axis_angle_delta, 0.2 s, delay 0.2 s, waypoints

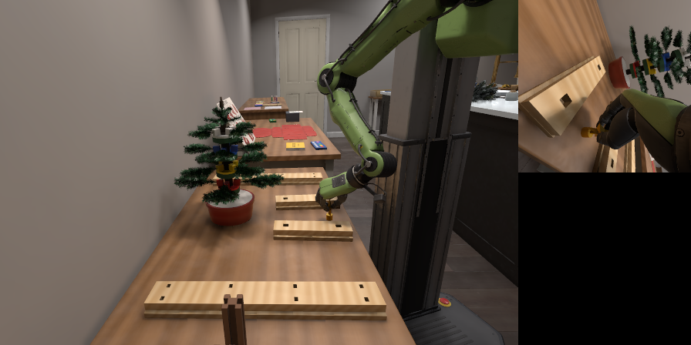R -99 -344 771, -54 22 -81, -39 -92 1, 5, tips 14 36 125, 24 55 126, 6 57 125, -10 40 66. Base. Camera 625 -764 1170, -91 25 -32, 28 96 -5

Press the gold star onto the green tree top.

position: 0.0 0.0 0.4; gripper: 0.0; thumb: 0.4 2.8 -1.2; index: -0.4 -1.5 -0.6; middle: -0.1 -1.1 -0.6; ring: 0.0 0.0 -0.3
base: 0.0 0.0 0.0
